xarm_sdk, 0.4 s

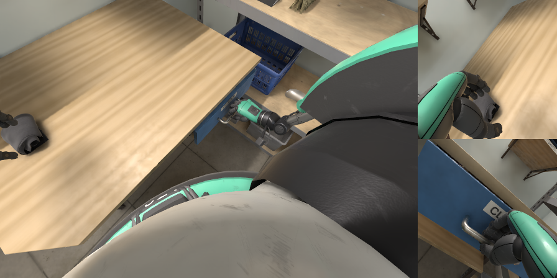R 352 -333 693, 47 17 -87, 80 32 50, 0, tips 17 43 123, 24 53 124, 5 52 124, -13 56 121, -27 59 109. L 425 264 954, 14 -2 -99, -98 16 -14, 62, tips 15 -9 125, 21 -86 126, 4 -86 126, -13 -86 122, -28 -88 109. Base. Head -30 62. Camera 97 -33 1294, 31 -23 -92, -50 -87 5
right.set_servo_cartesian([352.0, -333.5, 692.7, 150.0, 0.7, 111.6])
right.set_gripper_position(0)
right.move_thumb(16.5, 43.0, 122.9)
right.move_index(23.5, 53.0, 124.1)
right.move_middle(4.8, 51.7, 124.2)
right.move_ring(-12.5, 56.4, 120.6)
right.move_little(-26.5, 58.7, 109.2)
left.set_servo_cartesian([424.8, 264.4, 954.0, -171.7, 0.0, -99.3])
left.set_gripper_position(549)
left.move_thumb(15.1, -8.7, 124.7)
left.move_index(21.2, -85.6, 125.6)
left.move_middle(3.7, -85.7, 125.5)
left.move_ring(-12.8, -86.1, 121.7)
left.move_little(-27.6, -88.2, 109.0)
base.move(0.0, 0.0, 0.0)
head.move(-30.0, 62.0)

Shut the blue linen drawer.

right.set_servo_cartesian([358.0, -331.0, 695.2, 150.0, 0.5, 111.4])
right.move_thumb(21.5, 70.1, 107.9)
right.move_index(19.5, 38.9, 118.1)
right.move_middle(4.8, 49.9, 122.8)
right.move_ring(-11.5, 54.4, 120.6)
right.move_little(-25.5, 53.8, 107.2)
left.set_servo_cartesian([424.4, 264.8, 954.1, -171.6, -0.1, -99.3])
left.set_gripper_position(552)
left.move_thumb(15.2, -9.2, 124.7)
left.move_index(21.1, -85.9, 125.6)
left.move_middle(3.7, -85.9, 125.5)
left.move_ring(-12.7, -86.3, 121.7)
left.move_little(-27.5, -87.9, 109.1)
base.move(0.0, -0.1, 0.0)
head.move(-29.9, 61.8)
